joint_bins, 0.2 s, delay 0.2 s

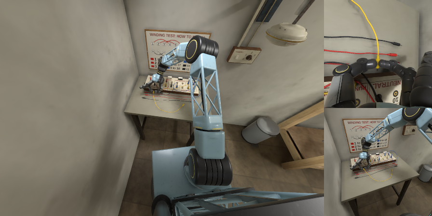R joints 8 56 23 78 8 67 -75, 755 191 36, -36 40 -85, 25 91 32, 2, tips 0 -14 157, 30 123 158, 0 11 160, -30 102 174. Torso joints 446. Base. Camera 13 195 787, 58 -7 -81, -12 -99 0

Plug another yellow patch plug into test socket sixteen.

133 124 130 134 130 117 123 0 128 128 128 128 128 128 128 128 128 128 128 128 128 128 128 128
